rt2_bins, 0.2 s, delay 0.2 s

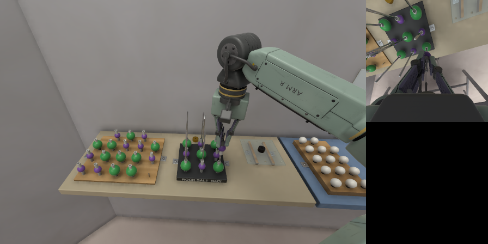R 630 -75 169, 0 -1 -100, -26 -97 1, 9. Camera 243 8 501, 81 8 -58, 9 -100 0

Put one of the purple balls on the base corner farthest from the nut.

0 128 128 122 128 128 128 238
